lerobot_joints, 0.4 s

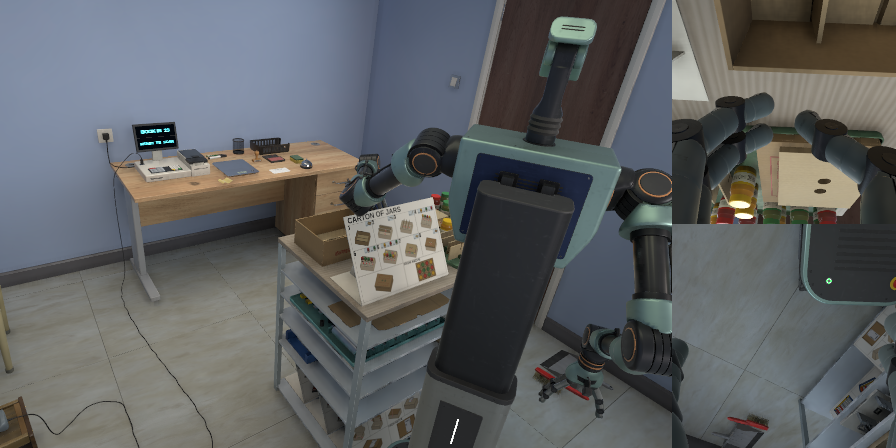R joints -52 11 113 8 -60 -90, 98 -278 802, 0 1 -100, -9 100 1, 126, tips 0 -75 146, 12 74 147, -12 74 147. L joints 19 42 72 53 -82 -133, 546 495 1007, 27 -18 -95, 51 86 -2, 14, tips 0 16 145, 12 -15 147, -12 -15 147. Torso joints 886. Base. Camera -1021 25 1751, 83 34 -45, 42 -90 9
{"right_j1.pos": -52.4, "right_j2.pos": 10.9, "right_j3.pos": 112.7, "right_j4.pos": 8.2, "right_j5.pos": -59.8, "right_j6.pos": -90.4, "right_grip.pos": 100, "right_thumb_x.pos": 0.0, "right_thumb_y.pos": -74.9, "right_thumb_z.pos": 145.6, "right_index_x.pos": 11.5, "right_index_y.pos": 73.7, "right_index_z.pos": 146.7, "right_middle_x.pos": -11.5, "right_middle_y.pos": 73.7, "right_middle_z.pos": 146.7, "left_j1.pos": 19.2, "left_j2.pos": 42.1, "left_j3.pos": 72.4, "left_j4.pos": 52.9, "left_j5.pos": -82.4, "left_j6.pos": -132.7, "left_grip.pos": 11, "left_thumb_x.pos": 0.0, "left_thumb_y.pos": 16.0, "left_thumb_z.pos": 145.2, "left_index_x.pos": 11.5, "left_index_y.pos": -14.7, "left_index_z.pos": 146.8, "left_middle_x.pos": -11.5, "left_middle_y.pos": -14.9, "left_middle_z.pos": 146.6, "t1.pos": 886.1, "forward.pos": 0.0, "left.pos": 0.0, "turn_left.pos": 0.0}

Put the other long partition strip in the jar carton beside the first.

{"right_j1.pos": -52.3, "right_j2.pos": 10.9, "right_j3.pos": 112.6, "right_j4.pos": 8.3, "right_j5.pos": -59.8, "right_j6.pos": -90.4, "right_grip.pos": 100, "right_thumb_x.pos": 0.0, "right_thumb_y.pos": -74.9, "right_thumb_z.pos": 145.6, "right_index_x.pos": 11.5, "right_index_y.pos": 73.6, "right_index_z.pos": 146.8, "right_middle_x.pos": -11.5, "right_middle_y.pos": 73.6, "right_middle_z.pos": 146.8, "left_j1.pos": 38.0, "left_j2.pos": 26.2, "left_j3.pos": 54.8, "left_j4.pos": 34.2, "left_j5.pos": -81.6, "left_j6.pos": -135.6, "left_grip.pos": 11, "left_thumb_x.pos": 0.0, "left_thumb_y.pos": 16.6, "left_thumb_z.pos": 145.4, "left_index_x.pos": 11.5, "left_index_y.pos": -14.8, "left_index_z.pos": 146.8, "left_middle_x.pos": -11.5, "left_middle_y.pos": -15.7, "left_middle_z.pos": 146.9, "t1.pos": 886.2, "forward.pos": 0.0, "left.pos": 0.0, "turn_left.pos": 0.0}
